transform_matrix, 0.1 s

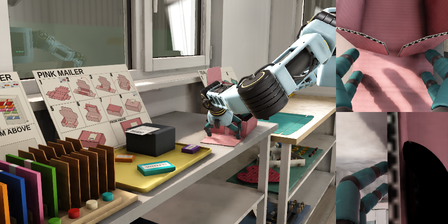R 489 -143 38, 80 15 -58, -18 98 1, 14, tips 18 -10 131, 19 21 130, -19 13 130, -19 -10 131. L 418 101 28, 13 -69 -71, -98 -18 0, 89, tips 18 53 131, 19 -53 131, -19 -53 131, -19 53 131. Base. Camera -120 1267 344, 55 -81 -19, -83 -56 0
right matrix: -0.572 -0.183 0.800 0.489 -0.101 0.983 0.153 -0.143 -0.814 0.007 -0.580 0.038; gripper: 0.014; thumb: 0.018 -0.010 0.131; index: 0.019 0.021 0.130; middle: -0.019 0.013 0.130; ring: -0.019 -0.010 0.131
left matrix: 0.129 -0.983 0.133 0.418 -0.699 -0.185 -0.691 0.101 0.703 -0.004 -0.711 0.028; gripper: 0.089; thumb: 0.018 0.053 0.131; index: 0.019 -0.053 0.131; middle: -0.019 -0.053 0.131; ring: -0.019 0.053 0.131
base: 0.000 0.000 0.000

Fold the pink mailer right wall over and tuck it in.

right matrix: -0.556 -0.180 0.811 0.488 -0.095 0.984 0.153 -0.142 -0.826 0.008 -0.564 0.027; gripper: 0.013; thumb: 0.018 -0.008 0.130; middle: -0.019 0.012 0.130; ring: -0.019 -0.009 0.130
left matrix: 0.130 -0.983 0.128 0.418 -0.698 -0.183 -0.692 0.100 0.704 0.001 -0.710 0.023; gripper: 0.090; thumb: 0.018 0.054 0.131; index: 0.019 -0.054 0.132; middle: -0.019 -0.052 0.132; ring: -0.019 0.050 0.132
